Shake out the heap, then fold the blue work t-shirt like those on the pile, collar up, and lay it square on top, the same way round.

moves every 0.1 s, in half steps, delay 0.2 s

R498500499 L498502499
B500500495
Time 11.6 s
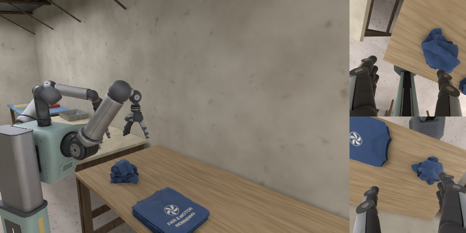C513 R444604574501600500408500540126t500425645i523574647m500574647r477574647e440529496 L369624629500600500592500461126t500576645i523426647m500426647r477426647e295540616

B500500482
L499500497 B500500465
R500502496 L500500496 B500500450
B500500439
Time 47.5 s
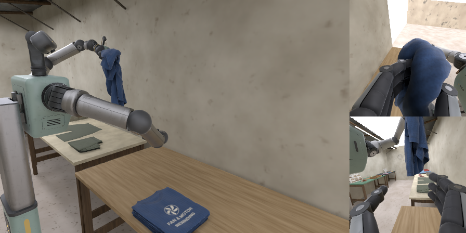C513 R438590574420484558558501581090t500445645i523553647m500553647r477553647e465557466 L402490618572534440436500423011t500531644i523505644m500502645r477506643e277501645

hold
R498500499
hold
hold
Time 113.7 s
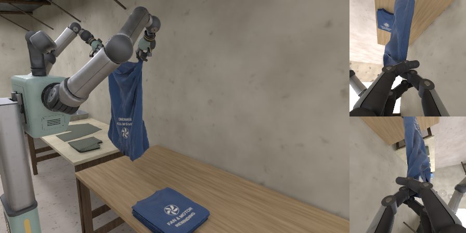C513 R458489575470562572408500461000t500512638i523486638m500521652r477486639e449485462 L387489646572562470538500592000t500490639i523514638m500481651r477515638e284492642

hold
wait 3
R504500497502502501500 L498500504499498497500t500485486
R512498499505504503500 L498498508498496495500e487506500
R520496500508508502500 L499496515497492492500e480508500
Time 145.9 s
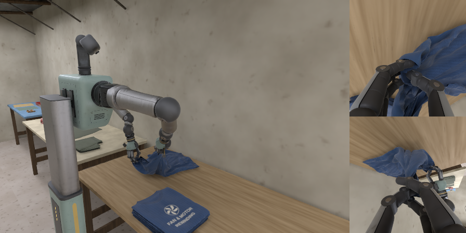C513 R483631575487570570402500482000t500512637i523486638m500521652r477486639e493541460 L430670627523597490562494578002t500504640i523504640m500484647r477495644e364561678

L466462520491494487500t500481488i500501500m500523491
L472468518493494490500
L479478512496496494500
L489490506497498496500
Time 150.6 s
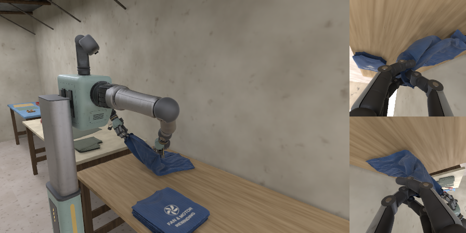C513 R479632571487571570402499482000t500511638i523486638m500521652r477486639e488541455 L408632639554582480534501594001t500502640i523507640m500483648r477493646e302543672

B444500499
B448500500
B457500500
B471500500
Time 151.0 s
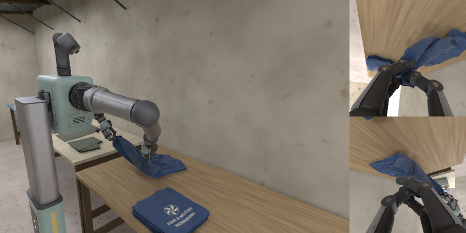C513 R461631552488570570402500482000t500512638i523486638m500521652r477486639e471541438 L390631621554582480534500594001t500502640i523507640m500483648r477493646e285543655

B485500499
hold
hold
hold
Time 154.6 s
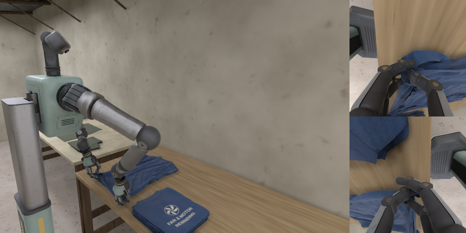C513 R432689525503596528424520439000t500513637i523486638m500521652r477486639e474571462 L366688598527596502561481577001t500502640i523507640m500483648r477494646e305574648

hold
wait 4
L496502500t500485491i500498501m500522491r500511494
L492502503t500490495i500495503m500519494r500508496
L489502506t500495498i500492504m500516495r500505498
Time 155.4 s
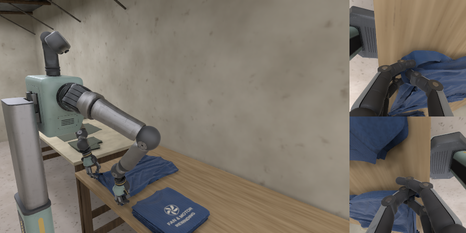C513 R432689525503596528424520439000t500512638i523486638m500521652r477486639e474571462 L366687598527596502561481577002t500502640i523507640m500483648r477494646e305574648

L487500505t500497499i500493503m500514495r500504498
L487500505t500498500i500494503m500513496
L489502506t500499500m500512496r500504498
L489502506t500499500
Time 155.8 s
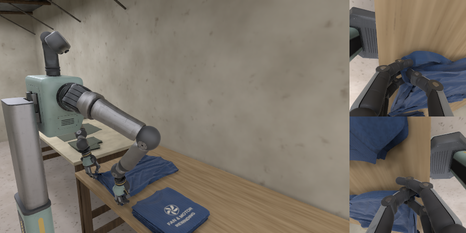C513 R432689525503596528424520439000t500513637i523486638m500521652r477486639e474571462 L364687599527596502561481577002t500504642i523500643m500484649r477493646e302573648

L489502506i500498501r500504499
L489502504
L489500504t500498499m500509497r500503499
L487500505e479498497
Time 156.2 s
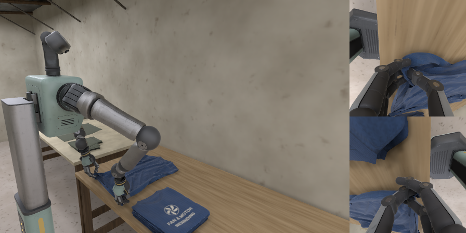C513 R432689525503596528424520439000t500511638i523486638m500521652r477486639e474571462 L362688601527596502561481577003t500507643i523498645m500486649r477493646e300572648

L489502506e476500495
L489502504e480500495
L489500506t500497499e480498495
L489500506
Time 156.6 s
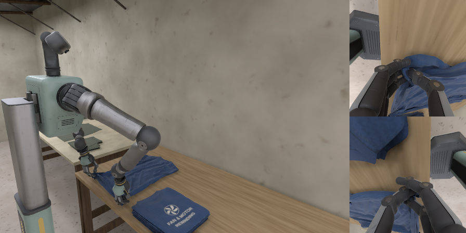C513 R432689525503596528424520439000t500512637i523486638m500521652r477486639e474571462 L359688602527596502561481577003t500508643i523497645m500487648r477493646e296572648

L489502506
L487502505
L486502507
L487502505
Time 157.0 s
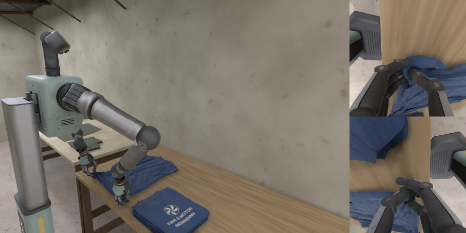C513 R432689525502596528423520439000t500512637i523486638m500521652r477486639e474571462 L357688603527596502561481577003t500508644i523497645m500488648r477493646e293571647

L489502506
L487502505
L487500505
L489500504
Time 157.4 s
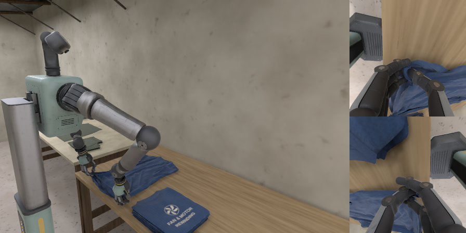C513 R432689525503596528424520439000t500511638i523486638m500521652r477486639e474571462 L355688604527596502561481577002t500508644i523497645m500489648r477494646e291570647

L492502503
L496502500503500499500
hold
L498500499500500500500
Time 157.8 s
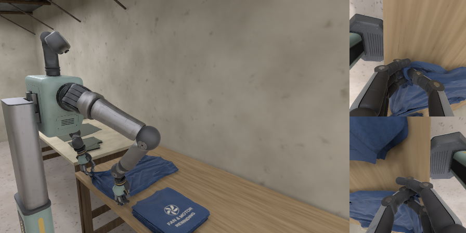C513 R432689525503596528424520439000t500512637i523486638m500521652r477486639e474571462 L353688605527596502561481577002t500508644i523497645m500489648r477494646e289570647

hold
hold
hold
hold
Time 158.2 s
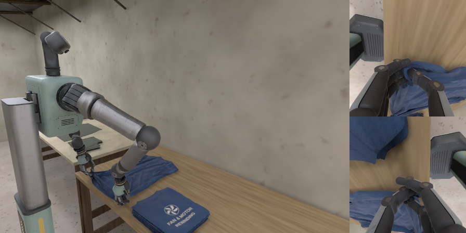C513 R432689525503596528424520439000t500512637i523486638m500521652r477486639e474571462 L353687605528596502561481577002t500508644i523497645m500489648r477494646e289569647

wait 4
R505488504502500501500t500512490i500501500m500463484 L505490504499500497500t500495498m500507497r500503499
R512472512504500502500t500510492i500502501m500464485r500502501 L512474512500498496500t500489495i500503499m500511496r500506498
R520456523506502501500t500508494i500503502m500465486r500503502 L518458522499496493500t500482491i500507497m500515494r500510496
R526444530510504502500t500507495i500503502m500466487r500503502 L523446526498496490500
R528440531510504502500t500507496m500467487 L527442528497496488500m500516493
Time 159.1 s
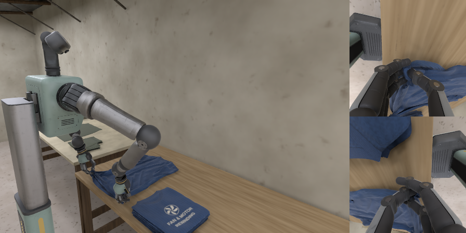C513 R434685527502595530423520439000t500512637i523487639m500521652r477487639e475567459 L355684607530595502560480577001t500507644i523498645m500489648r477496645e287566647

R529438531510502502500t500507496i500502501r500502501 L528440531497496488500t500484491i500503499r500505498
R529440533510502502500m500469487 L528440531498496490500t500484491
R530440534512504503500t500507496i500501501m500469488 L529440531498498490500
R529442531512504503500 L530444530497498488500t500484491r500504498
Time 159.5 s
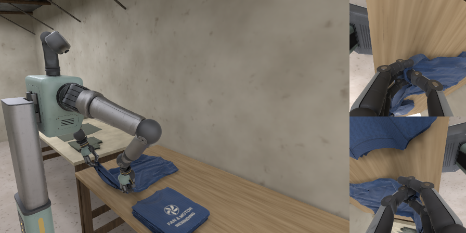C513 R440671535501593537421523443000t500510638i523489640m500520652r477489641e476560454 L361671613537593501556476580000t500505643i523504642m500487648r477501644e280558647

R531440532510504502500t500506497 L531444532497496488500m500518493
R530442534510504502500 L529444531498496490500
R535444534510502502500 L530444534498496490500
R535444534510502502500 L532444535498498490500
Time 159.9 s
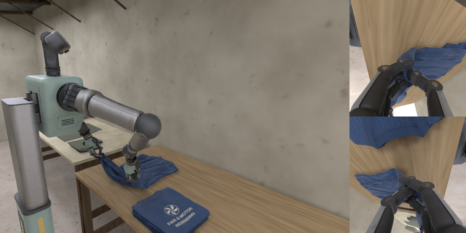C513 R447658542500590544419526447000t500511638i523490641m500520652r477490641e475554451 L369658620545589501552474581000t500505643i523504642m500487648r477502643e276552647

R535446534508502502500e504474500 L534446536500498491500
R536444537508502502500 L536444537499498493500e502478505
R538446538506502501500 L534446536499498493500e508476506
R536448537506502501500 L536446537499498493500e504480506
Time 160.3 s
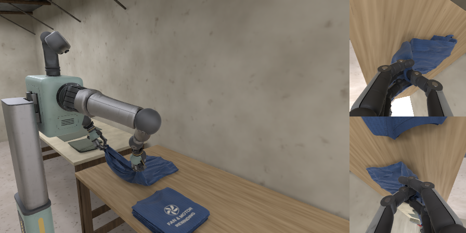C513 R455646550499586550418528451000t500511637i523490641m500520652r477490641e476548450 L376646628551586501548471583000t500504643i523504642m500487648r477502643e275548647

R536448537506502501500 L536448537499498493500e506484505
R536448537506502501500 L533448538499498493500
R536448537508502502500 L535448538499498493500
R536448537508502502500 L536448537499498493500
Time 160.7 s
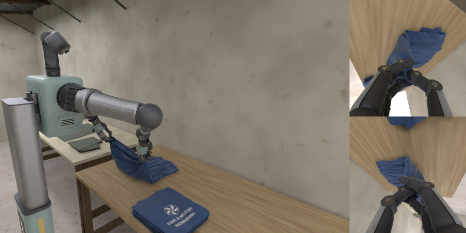C513 R463634559499584555417530453000t500510638i523490641m500520652r477490641e477544451 L385634637555583500545470584000t500504643i523504642m500487648r477502643e276544648

R536448537506502501500 L536448537499498493500
R538450538508502502500 L535450538499498493500
R538448538510504502500 L537448539498498490500
R535452534513504501500 L536450537500498487500
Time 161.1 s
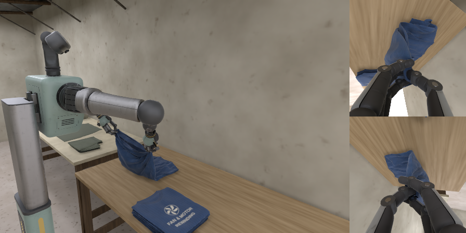C513 R471622567499581559416531456000t500510638i523490641m500520653r477490641e479542454 L393622645559580500542469585000t500504643i523504642m500487648r477502643e279541650

R528462529513504500500 L526460530501496485500
R503496504510502493500 L503496504507498490500
R478534476502500486500 L476534476514500498500
R461554460501498485500 L463554461515500501500
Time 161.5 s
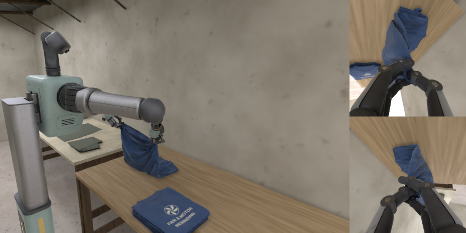C513 R479613575500575566414534462000t500511638i523490641m500520653r477490641e479541454 L400613652566575501537465586000t500504643i523504642m500487648r477502643e279541649

R460556459500500487500 L461556460513500501500
R461558460500500491500 L461558460510500502500
R463560461500500491500 L462560462508500502500
R464558463500500491500 L462558462507500499500
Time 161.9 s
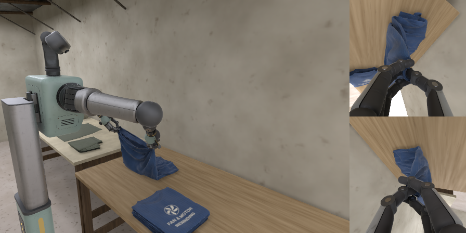C513 R471624567508575565419543461000t500510638i523490641m500520653r477490641e476545449 L393624645566575508539457582000t500504643i523504642m500487648r477502643e274544647

R462556462500500491500e493514488 L462556462509500500500
R461556460499500493500e494512489 L461556462508500502500
R463556461499500493500 L462558464508500502500
R464558463499498493500 L463558465506498501500e499518497
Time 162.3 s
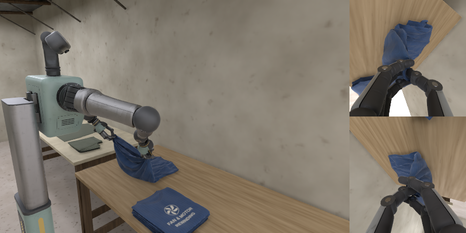C513 R463637559512575565422547460000t500510638i523490641m500520653r477490641e474549446 L385636637565575513540452579000t500504643i523504642m500487648r477502643e271548645

R463560461500498491500 L462560462506500501500
R465558462502500492500 L464556463509500500500
R461560460500500491500 L461560462511500501500
R464558463498500490500 L463558465510500502500
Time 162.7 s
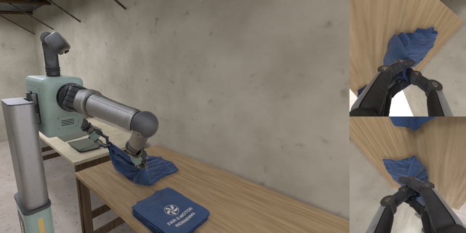C513 R455649551515575564425551458000t500511638i523490641m500520653r477490641e472555445 L377649629564575516541449576000t500504643i523504642m500487648r477502643e272554644

R464558463498500490500 L464560463510500502500
R464560463499502488500 L464560463512498503500
R465562462497502488500e490558526 L462560462513498506500
R464560463495502487500 L462560462513498506500e516564481
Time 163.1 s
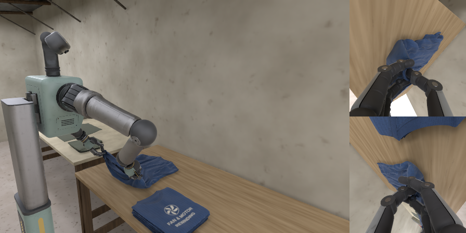C513 R447662543520575563429555457000t500510638i523490641m500520653r477490641e471565448 L369662621563575521542444572000t500504643i523504642m500487648r477502643e275564643

R465558466495502487500e476564518 L465560466514498504500
R464560463495502487500e464568505 L463560465513498506500
R465560462495502487500 L464560463513498506500
R464560463494500489500 L466560464513498506500
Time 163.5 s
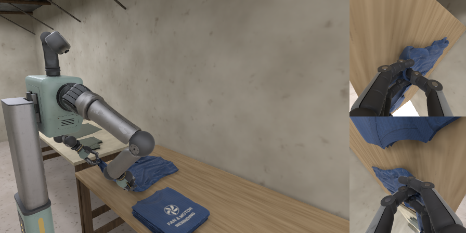C513 R440675535527575560434560455000t500510638i523490641m500520653r477490641e466579452 L361675613560575528544439566000t500504643i523504642m500487649r477502643e279577638

R465560466494500489500 L466560464513498506500
R473550472494502489500 L472550471511500505500
R479536479495502491500 L479536479507500503500
R490518489 L489518490
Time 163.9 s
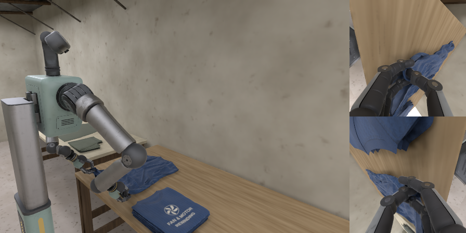C513 R432687528534575557439564453000t500511638i523490641m500520653r477490641e458591455 L354687606557574535546436561000t500504643i523505642m500487649r477502643e282590630

hold
R501504498 L500502500
hold
hold
hold
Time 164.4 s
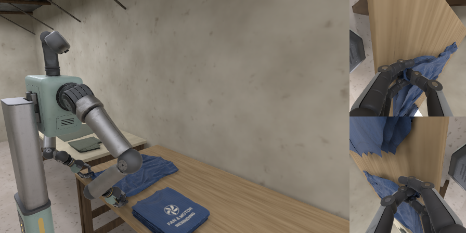C513 R430690526536574556441565452000t500510638i523490641m500519653r477490641e456593455 L352690604556574537547435560000t500504643i523505642m500487649r477502643e283593629

hold
R501498498t500505498i500502501m500474491r500502501 L500498500t500486492i500499500m500517493r500502499
R501494498t500494502i500514504m500487495r500514504 L500494500t500499497i500488503m500506496r500491502
R499492497t500470507i500526505m500502494r500526505 L498492499t500519502i500472505m500490499r500480504
R497492496t500460507i500536504m500513494r500536504 L496492498t500530502i500468504m500482498r500467503
R495492496t500464505i500527502m500516495r500529502 L495492496t500530502i500477502m500479499r500470502
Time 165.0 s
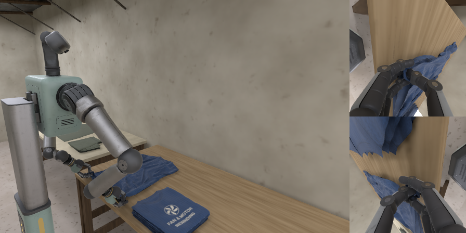C513 R430689526536575556441565452000t500508638i523497644m500519652r477497643e456593455 L352689604556574537547435560001t500505642i523499644m500486648r477498644e282592629

R495492497t500475501i500520501r500521501 L496492494t500518501i500485500m500487499r500481500
R495492496t500469502i500491499m500489499r500491499 L494492493r500493500e486500493
R494492495t500478502i500482497m500481498r500481497 L492492494m500499500e480500491
R491492491t500479498i500506500m500503500r500506500e492500483 L491492491i500498500e483498490
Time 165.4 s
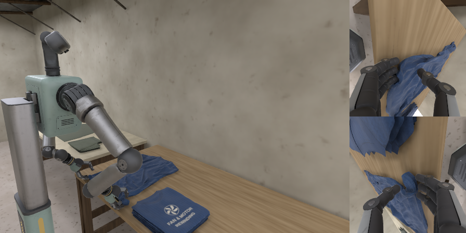C513 R430687525536575556441565452046t500469646i523528647m500532646r477529647e456592454 L352687603556574537547435560048t500533645i523470647m500467646r477467647e281591629

R490490489t500492498r500514501e488498479 L491492491e485498491
R488488488t500500498m500513501 L488490488e486498491
R488484488t500507499 L486484487e486496493
R489478486t500510499e491494478 L488478488e480494491
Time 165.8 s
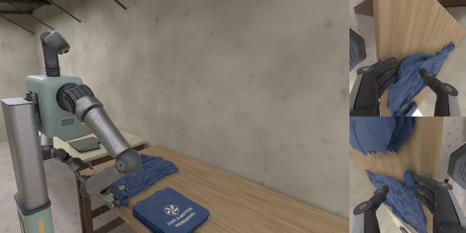C513 R428685523536575556441565452064t500447646i523529647m500530646r477529647e455592450 L350685601556574537547435560050t500534645i523467647m500467646r477467647e277591627

R490472489t500511500e490490469 L489474490e472490489
R505474498498496499500t500512500e506478478 L497472505500504504500
R524474509493492501500t500504500i500498500m500498500r500498500 L509472524498508508500
R545470526488488503500t500511498i500494499m500493499r500494499 L524466547499512513500
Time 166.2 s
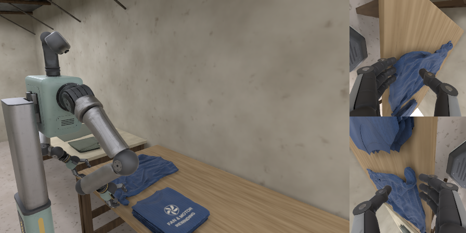C513 R426679521536575556441564451057t500457645i523532647m500533647r477532647e454589446 L347680599556575536548435560050t500534645i523467647m500467647r477467647e272588626

R557460538484482501500t500502500i500501500m500501500r500501500 L534458560499518517500
R560458541483478494500t500502500i500502500m500501500r500502500 L540456561503522517500
R555464543485474489500t500500501m500504500r500504500 L541464554508524515500
R553468547489472486500t500501500i500502500m500502500r500502500 L543468554512526512500
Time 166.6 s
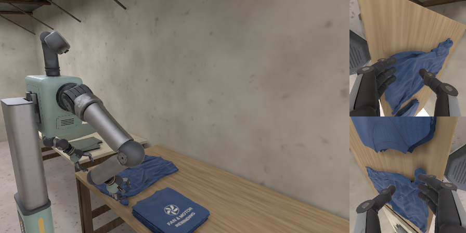C513 R436672527530580551446559439048t500465645i523530646m500530646r477530646e464575444 L353671610551580531560441554050t500535645i523467647m500467647r477467647e270573636

R555470548489474486500 L547470555514528513500
R554472550487474485500 L551472555514528513500
R553472551487472485500 L551474555514528513500
R553474551487472485500 L550474554516528514500
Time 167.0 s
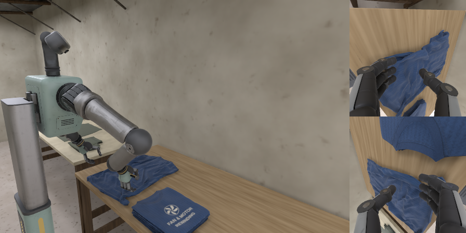C513 R448665537529582549465557425050t500465645i523533647m500533646r477533647e469566446 L363664622549582529575444535050t500535645i523467647m500467647r477467647e272564641

R550476548487474485500 L547474551516528514500
R550472548487472485500 L548472549514528513500
R547470546485472484500e524484542 L546472548514526513500
R544466543486474482500e523482544 L542468546516526514500
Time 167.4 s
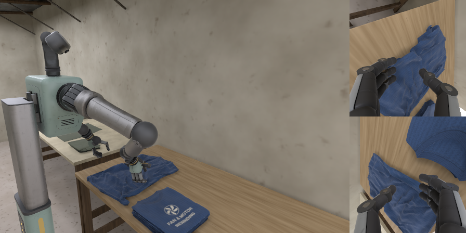C513 R460658548529584547487552415050t500465645i523533647m500533646r477533647e474562452 L374658634546584529585449513050t500535645i523467647m500467647r477467647e278560645

R540464541488474483500 L540464541516526512500
R539462538488474483500 L538462538516526512500
R539456540487474481500 L538456536518526513500e543482522
R535452538487476481500 L538452536520524514500
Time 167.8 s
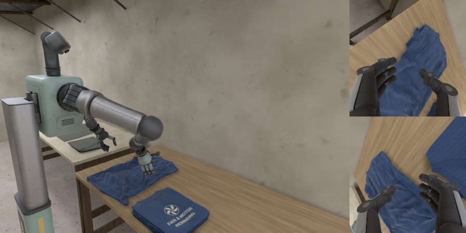C513 R471650558529585545510544411050t500465645i523533647m500533646r477533647e478558460 L384650645544585530590456491050t500535645i523467647m500467647r477467647e285558649

R535450538489476481500 L538450538520524514500
R533446538489474481500 L537446535519526511500
R531442537490476480500 L536444532519526511500
R530438536488476479500 L535440530518524513500
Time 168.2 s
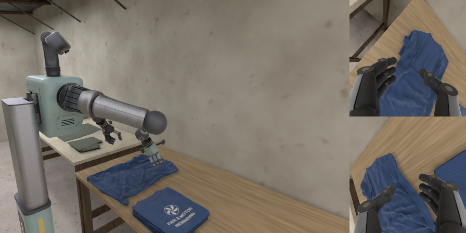C513 R479640567533584543532533411050t500465645i523533647m500533646r477533647e482554469 L392639653542584534589468469050t500535645i523467647m500467647r477467647e294554653

R528438535487476481500 L535438530518524513500
R528436535489476481500 L535436530519524511500
R524434533489476481500e509462537 L532434526519524511500
R523430531490476480500e508452535 L531430523521524512500
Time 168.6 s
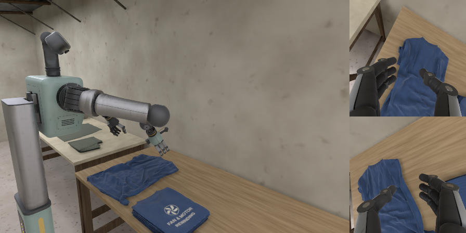C513 R486626575537583542552519417050t500465645i523533647m500533646r477533647e484548477 L400626660541583537584481449050t500535645i523467647m500467647r477467647e302548656

R520432529490476480500e506452534 L530432521519524511500e534456507
R516444523490480484500 L524442516515520509500e529456505
R510460516492486489500 L515460509510514507500
R505476509 L509478504
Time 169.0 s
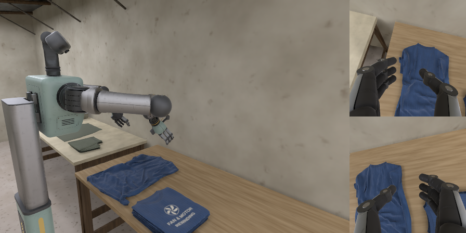C513 R491611582541581542568504427050t500465645i523533647m500533646r477533647e485539484 L407611665542581541574496433050t500535645i523467647m500467647r477467647e308540657

L502494501502502501500
R499500497501500498500 L498500499502500501500
hold
hold
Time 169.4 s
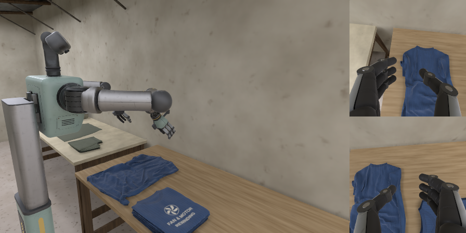C513 R492607583541581541571500430050t500465645i523533647m500533646r477533647e485538485 L409607666541581541571500429050t500535645i523467647m500467647r477467647e310538657

R490516493498500504500 L491516491497500501500
R480532486495500506500 L482534483494500504500
R467550476492500507500 L472552471492500507500
R460562472491500509500 L466562464490500511500
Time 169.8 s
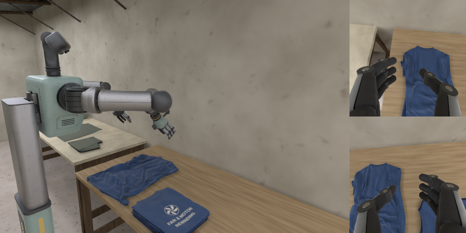C513 R491609582540582541571500430050t500465645i523533647m500533646r477533647e485539485 L408609665540582541571500429050t500535645i523467647m500467647r477467647e309540657

R455570468489500510500 L464570459488500512500
R455570468488500512500 L466568460489500510500
R455568470488500512500 L465568462489500510500
R456568471489500510500 L463570461489500510500
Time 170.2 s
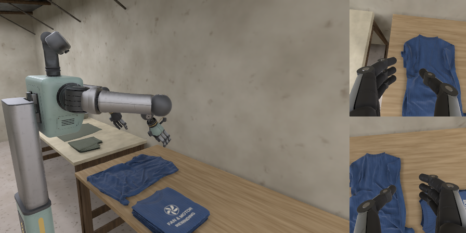C513 R482622577534587534571500430050t500465645i523533647m500533646r477533647e485544486 L401622658534588534571500430050t500535645i523467647m500467647r477467647e309545657

R456568471489500510500 L463568461489500510500
R455568470490500513500 L463568461488500512500
R454566472490500513500 L465568462488500512500
R453568469489500510500e495526515 L466568460489500510500e506522496
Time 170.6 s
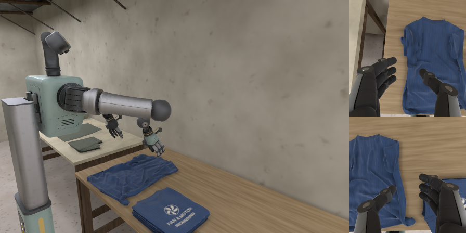C513 R473637571527593527571500430050t500465645i523533647m500533646r477533647e484551488 L393637649527593527571500430050t500535645i523467647m500467647r477467647e308550656

R452568471489500510500 L464568459489500510500
R454566472488500512500 L465566462489500510500
R454566472488500512500 L464566459489500510500
R453568469488500512500 L464568459488500512500
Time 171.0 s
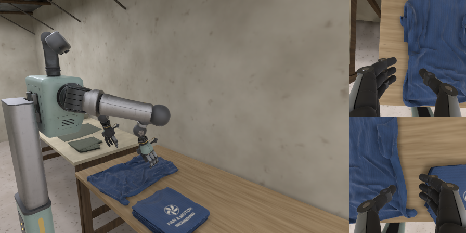C513 R463652564519596519571500430050t500465645i523533647m500533646r477533647e483557492 L385652641519596519571500430050t500535645i523467647m500467647r477467647e309556655

R454566472488500512500 L466566460488500512500
R454566472487500514500 L468566461488500512500
R451566473487500514500 L466566460487500514500
R451564473488500512500 L466564460487500514500
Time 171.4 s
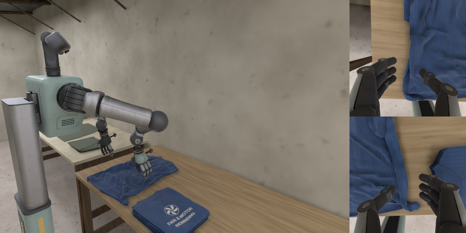C513 R452666558510599509571500429050t500465645i523533647m500533646r477533647e480565495 L378666632510599510571500430050t500535645i523467647m500467647r477467647e311563653

R461550479491500509500 L473550468489500508500
R472536485492500507500 L481538475492500507500
R485520491 L489520486
R494508495499500502500
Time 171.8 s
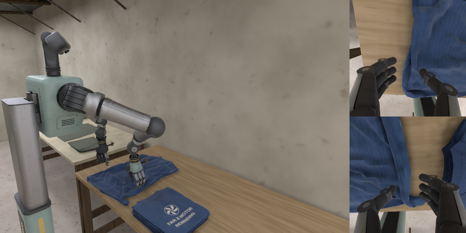C513 R443679553501600501571500429050t500465645i523533647m500533646r477533647e477572498 L371679625501600501571500430050t500535645i523467647m500467647r477467647e313569651

hold
hold
hold
L498502499
